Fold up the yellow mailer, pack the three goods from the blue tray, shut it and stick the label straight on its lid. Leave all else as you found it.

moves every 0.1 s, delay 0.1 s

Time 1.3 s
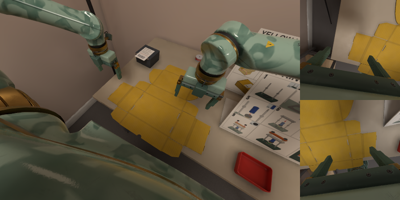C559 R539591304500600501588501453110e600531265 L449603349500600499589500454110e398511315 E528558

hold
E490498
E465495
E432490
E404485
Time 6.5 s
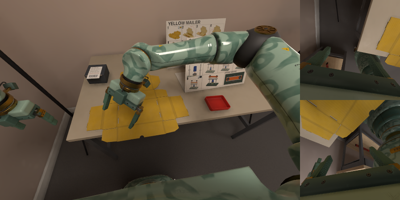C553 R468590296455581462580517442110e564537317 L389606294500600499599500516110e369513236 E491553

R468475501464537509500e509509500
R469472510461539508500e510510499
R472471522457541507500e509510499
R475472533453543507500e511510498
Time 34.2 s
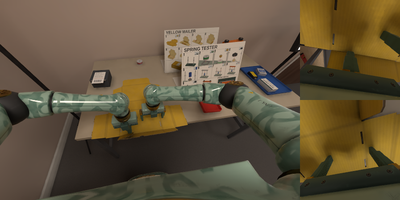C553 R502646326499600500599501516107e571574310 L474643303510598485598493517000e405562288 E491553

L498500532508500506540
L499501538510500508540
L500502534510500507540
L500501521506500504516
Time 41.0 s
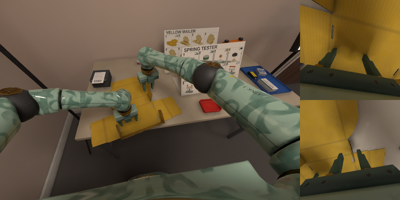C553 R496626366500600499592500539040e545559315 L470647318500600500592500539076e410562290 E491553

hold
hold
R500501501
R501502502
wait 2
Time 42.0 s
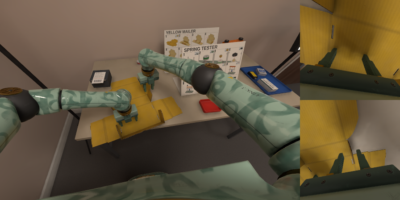C553 R496630366500600499592500539035e544560314 L470647318500600500592500539076e410562290 E491553

R499518501500500500495
R500511500
hold
hold
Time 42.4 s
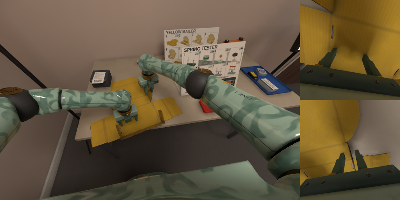C553 R496636367500600499592500538030e539563312 L470647318500600500592500539076e410562290 E491553

R500500500500500500495
hold
R500500500500500500495
hold
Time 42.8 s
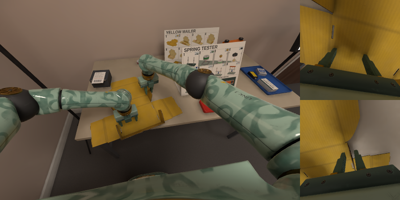C553 R496636367500600499592500538020e539563312 L470647318500600500592500539076e410562290 E491553

R500500500500500500495
hold
R500500500500500500495
hold
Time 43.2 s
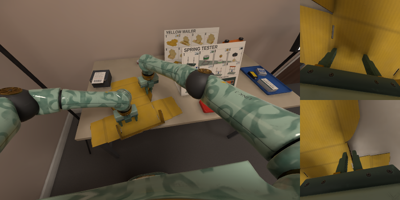C553 R496636367500600499592500538010e540563312 L470647318500600500592500539076e410562290 E491553

R500500500500500500497
hold
R500500500500500500497
hold
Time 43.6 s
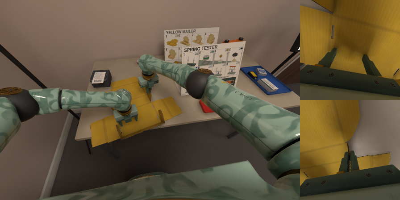C553 R496636366500600499592500538002e540563312 L470647318500600500592500539076e410562290 E491553

L499503500499500502495
L500500501
R502500500 L501498503500501502495
R508500496500504499505 L502498502500505502500
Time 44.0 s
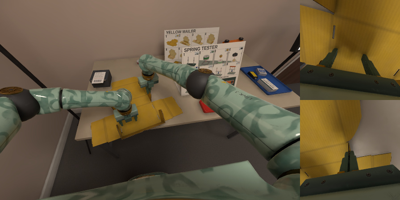C553 R496636366500600499592500538002e540563312 L470647318498600499592502538067e412562290 E491553

R514499490500508500500 L503498498500508501495
R517499486500510500500 L503499496500510500500
R517499485500510500500e533497504 L502499497500510500495
R516499484499510500500 L501500497500510500500
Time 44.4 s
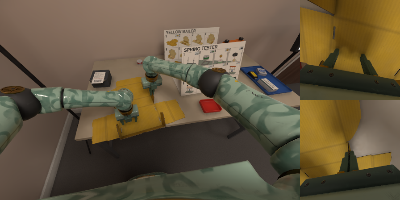C553 R502635362501600500596499527002e551564314 L471647318498600500596502527058e412562291 E491553

R515500485499509500500 L501500497500509500500
R510501490500506500500 L501503498500505500500
R503501497 L500506500500502500500
hold
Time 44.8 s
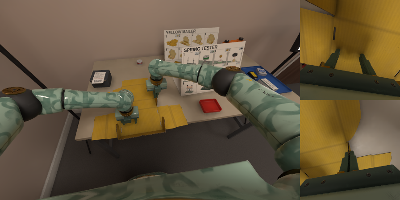C553 R507636358500600500599500516002e562563314 L471647317498600500599502517057e412562291 E491553

hold
hold
R502498496511500502500 L499507500
R504495490522499503500 L499509500
